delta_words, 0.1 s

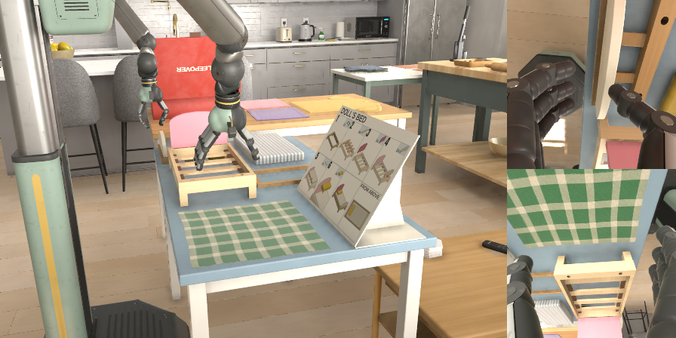R -76 338 1154, -6 97 25, -97 0 -24, 126, tips 0 -75 145, 23 74 147, 0 74 147, -23 74 147. L -407 391 1856, 2 100 1, 97 -2 25, 36, tips 0 28 144, 23 -26 146, 0 -26 146, -23 -25 146. Base. Camera 534, -1 31 95, 100 3 0

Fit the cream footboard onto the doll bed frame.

R right 0i500500500m500500500r500500500 L right 5 down 4 away 1 open 1t500501500i500500500m500500500r500501500 B500500500
